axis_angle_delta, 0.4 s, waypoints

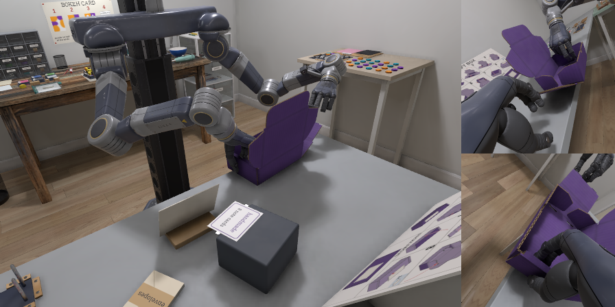R 542 -43 24, 3 -5 -100, -9 100 -5, 5, tips 16 36 123, 23 56 123, 6 56 121, -10 43 52, -22 42 51. L 519 290 70, 13 -45 -88, -46 77 -46, 40, tips 15 -20 125, 23 -75 126, 7 -74 125, -10 -41 66, -21 -40 59. Base. Camera 1104 -466 473, -71 50 -50, 60 80 -5

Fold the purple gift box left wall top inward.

right position: 0.0 0.0 -1.0; rotation: -0.02 0.98 -0.19 1.5; gripper: 0.0; thumb: 0.4 3.2 -1.6; index: -0.2 -1.1 -0.5; middle: -0.1 -0.4 -0.2; ring: -0.1 0.0 0.3; little: 0.1 0.0 0.0
left position: 0.4 -2.4 -3.6; rotation: -0.96 -0.25 0.10 3.3; gripper: 4.1; thumb: 0.0 0.1 0.0; middle: 0.0 -0.1 0.0; ring: 0.0 0.0 0.0; little: 0.0 0.0 0.0
base: 0.0 0.0 0.0
